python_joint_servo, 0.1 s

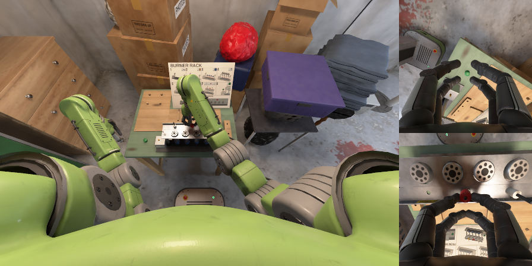R joints -30 4 62 46 122 145 62, 496 41 168, 0 0 -100, 0 100 0, 16, tips 18 -15 146, 18 16 146, -18 6 143, -18 -5 143. L joints 36 -22 79 56 121 147 -66, 400 430 162, 0 0 -100, 86 50 0, 18, tips 19 17 146, 18 -17 146, -18 -17 147, -18 17 146. Torso joints 768. Base. Head 0 62. Camera 98 2 789, 47 0 -88, 0 -100 0
right.servo_j([-0.520, 0.069, 1.077, 0.796, 2.137, 2.526, 1.090])
right.gripper.move(0.016)
right.move_thumb(0.018, -0.015, 0.146)
right.move_index(0.018, 0.016, 0.146)
right.move_middle(-0.018, 0.006, 0.143)
right.move_ring(-0.018, -0.005, 0.143)
left.servo_j([0.632, -0.388, 1.383, 0.970, 2.106, 2.572, -1.143])
left.gripper.move(0.018)
left.move_thumb(0.019, 0.017, 0.146)
left.move_index(0.018, -0.017, 0.146)
left.move_middle(-0.018, -0.017, 0.147)
left.move_ring(-0.018, 0.017, 0.146)
torso.move(0.768)
base.move(0.000, 0.000, 0.000)
head.move(-0.002, 1.083)

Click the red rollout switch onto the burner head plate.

right.servo_j([-0.528, 0.079, 1.064, 0.797, 2.142, 2.520, 1.103])
right.gripper.move(0.001)
right.move_thumb(0.018, -0.001, 0.140)
right.move_index(0.018, -0.004, 0.138)
right.move_middle(-0.018, -0.005, 0.138)
right.move_ring(-0.018, 0.005, 0.138)
left.move_thumb(0.019, 0.016, 0.146)
